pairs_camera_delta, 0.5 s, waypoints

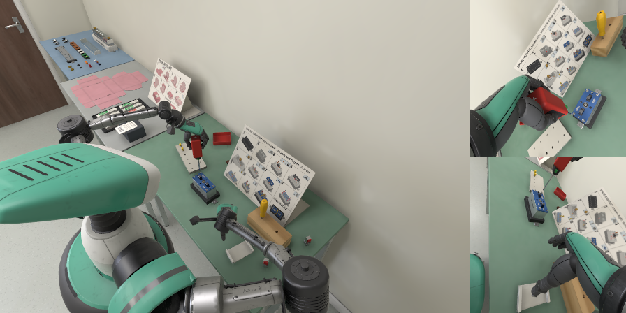R -44 266 1022, 2 71 70, -2 -70 71, 96, tips 15 -12 123, 21 106 124, 4 106 125, -13 107 122, -28 104 102. L -169 -46 1157, 0 71 70, -98 13 -13, 36, tips 16 -20 124, 22 -71 126, 5 -71 125, -13 -60 120, -28 -66 109. Base. Camera 1036, -1 -72 -70

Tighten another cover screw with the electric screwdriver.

R: position x=+0 y=+0 z=+0 thumb thumb_x=+0 thumb_y=+0 thumb_z=+0 index index_x=+0 index_y=+0 index_z=+0 middle middle_x=+0 middle_y=+0 middle_z=+0 ring ring_x=+0 ring_y=+0 ring_z=+0 little little_x=+0 little_y=+0 little_z=+0 | L: position x=+2 y=+2 z=+5 rotation rx=-1.6 ry=+0.4 rz=-0.3 grip=-15 thumb thumb_x=+5 thumb_y=-41 thumb_z=-16 index index_x=-1 index_y=+25 index_z=-8 middle middle_x=+0 middle_y=+15 middle_z=-5 ring ring_x=+0 ring_y=+1 ring_z=+0 little little_x=+0 little_y=+0 little_z=+0 | base forward=+0 left=+0 turn_left=+0.0
